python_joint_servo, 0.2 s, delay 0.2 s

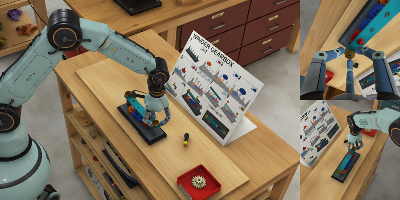R joints 32 28 95 6 51 -37, 436 -270 110, 0 1 -100, 100 5 0, 34, tips 0 -25 147, 21 12 146, -22 13 147. Torso joints 279. Base. Camera -289 -1022 1222, 49 53 -69, 75 -66 2
arm.servo_j([0.550, 0.491, 1.650, 0.098, 0.896, -0.654])
arm.gripper.move(0.034)
arm.move_thumb(0.000, -0.025, 0.147)
arm.move_index(0.021, 0.012, 0.146)
arm.move_middle(-0.022, 0.013, 0.147)
torso.move(0.279)
base.move(0.000, 0.000, 0.000)

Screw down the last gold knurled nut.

arm.servo_j([0.551, 0.490, 1.652, 0.095, 0.894, -1.619])
arm.gripper.move(0.024)
arm.move_thumb(0.000, -0.019, 0.147)
arm.move_index(0.018, 0.010, 0.147)
arm.move_middle(-0.017, 0.010, 0.147)
